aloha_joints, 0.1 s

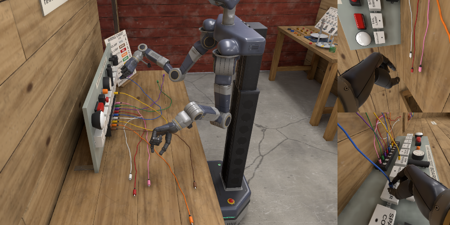R joints 6 42 30 72 37 -93 -132, 639 -270 993, 76 2 -65, -2 100 1, 2, tips 16 34 124, 16 58 126, 7 45 63, -10 43 57, -22 42 51. L joints 72 5 -25 114 27 -64 -88, 421 488 971, 33 69 -64, -90 43 0, 12, tips 15 -27 125, 15 -66 125, 6 -44 75, -10 -40 66, -21 -40 59. Torso joints 635. Base. Camera 424 1415 1733, -5 -85 -52, -100 6 0
[1.255, 0.091, -0.436, 1.988, 0.472, -1.123, -1.542, 0.13, 0.015, -0.027, 0.125, 0.015, -0.066, 0.125, 0.006, -0.044, 0.075, -0.010, -0.040, 0.066, -0.021, -0.040, 0.059, 0.097, 0.742, 0.528, 1.255, 0.650, -1.621, -2.307, 0.02, 0.016, 0.034, 0.124, 0.016, 0.058, 0.126, 0.007, 0.045, 0.063, -0.010, 0.043, 0.057, -0.022, 0.042, 0.051, 0.635, 0.000, 0.000, 0.000]

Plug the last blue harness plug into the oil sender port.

[1.255, 0.090, -0.436, 1.989, 0.472, -1.123, -1.542, 0.13, 0.015, -0.027, 0.125, 0.015, -0.066, 0.126, 0.006, -0.044, 0.074, -0.010, -0.040, 0.065, -0.021, -0.040, 0.059, 0.103, 0.744, 0.521, 1.212, 0.645, -1.601, -2.325, 0.00, 0.017, 0.042, 0.122, 0.017, 0.049, 0.123, 0.007, 0.044, 0.063, -0.010, 0.043, 0.057, -0.021, 0.041, 0.051, 0.636, 0.000, 0.000, 0.000]
